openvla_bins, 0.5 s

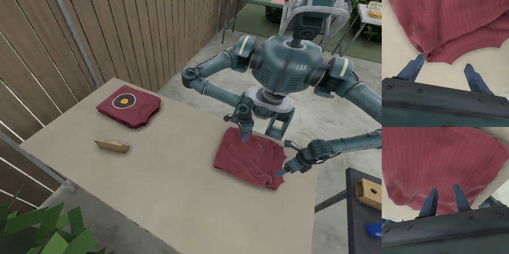R 276 54 948, 14 73 67, -9 -66 75, 33. L 437 198 828, -17 56 81, 85 -34 41, 84. Base. Camera 1661, 2 -64 -77

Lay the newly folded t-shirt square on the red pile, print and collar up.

163 125 126 144 171 183 95 125 132 124 122 148 157 187 128 128 128
